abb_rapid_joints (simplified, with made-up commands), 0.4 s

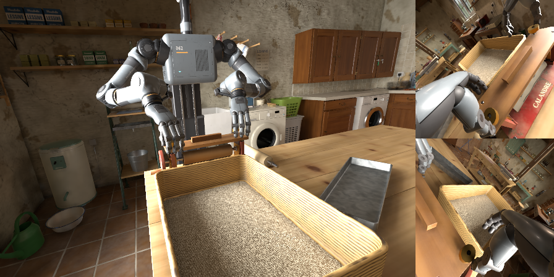R joints 10 46 -26 114 34 -63 19, 552 -221 980, -1 -2 -100, 93 36 -1, 72, tips 17 2 123, 28 91 124, 6 91 124, -17 91 121. L joints 20 40 -53 121 13 -71 48, 488 57 974, -1 0 -100, -94 35 1, 75, tips 9 0 123, 28 -91 125, 6 -91 125, -17 -91 121. Torso joints 797. Base. Camera 1148 -299 1163, -91 31 -28, 34 94 -6
T_ROB_R: MoveAbsJ [10.2,46.2,-26.3,114.2,33.9,-63.1,19.4], v10, fine, tool0;
T_ROB_R: g_MoveTo 72.1;
T_ROB_R: Set_thumb [16.6,2.3,123.1];
T_ROB_R: Set_index [27.6,90.6,124.5];
T_ROB_R: Set_middle [5.6,91.1,124.1];
T_ROB_R: Set_ring [-16.5,90.7,121.5];
T_ROB_L: MoveAbsJ [20.2,39.6,-52.7,120.8,13.4,-71.2,47.8], v10, fine, tool0;
T_ROB_L: g_MoveTo 74.8;
T_ROB_L: Set_thumb [8.7,0.3,122.7];
T_ROB_L: Set_index [27.6,-90.9,125.0];
T_ROB_L: Set_middle [5.6,-91.1,124.8];
T_ROB_L: Set_ring [-16.5,-90.9,121.4];
Set_torso [796.6];
Set_base [0.0,0.0,0.0];

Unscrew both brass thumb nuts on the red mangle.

T_ROB_R: MoveAbsJ [10.2,46.1,-26.5,114.5,33.4,-63.3,19.7], v20, fine, tool0;
T_ROB_R: g_MoveTo 71.8;
T_ROB_R: Set_thumb [16.7,2.2,123.1];
T_ROB_R: Set_index [27.5,91.0,124.5];
T_ROB_R: Set_middle [5.6,91.5,124.1];
T_ROB_R: Set_ring [-16.2,90.9,121.5];
T_ROB_L: MoveAbsJ [23.9,36.9,-51.7,115.1,16.1,-69.9,46.3], v100, fine, tool0;
T_ROB_L: g_MoveTo 71.8;
T_ROB_L: Set_thumb [19.9,-3.8,123.6];
T_ROB_L: Set_index [28.0,-91.0,125.0];
T_ROB_L: Set_middle [5.6,-91.1,124.9];
T_ROB_L: Set_ring [-16.2,-91.1,121.4];
Set_base [-0.2,0.0,-0.2];
